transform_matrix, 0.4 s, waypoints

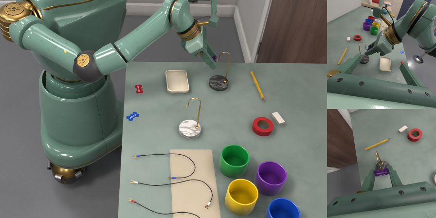R 626 157 101, 45 42 -79, 70 -71 2, 37. L 503 187 181, 67 -58 -46, -65 -76 0, 110. Camera 1240 -631 919, -50 47 -73, 66 75 4
right matrix: 0.552 0.704 0.446 0.626 0.564 -0.709 0.423 0.157 0.614 0.018 -0.789 0.101; gripper: 0.037
left matrix: 0.349 -0.654 0.671 0.503 -0.304 -0.757 -0.579 0.187 0.886 -0.002 -0.463 0.181; gripper: 0.110

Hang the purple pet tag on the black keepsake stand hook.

right matrix: 0.500 0.704 0.505 0.630 0.507 -0.711 0.488 0.161 0.702 0.013 -0.712 0.096; gripper: 0.035
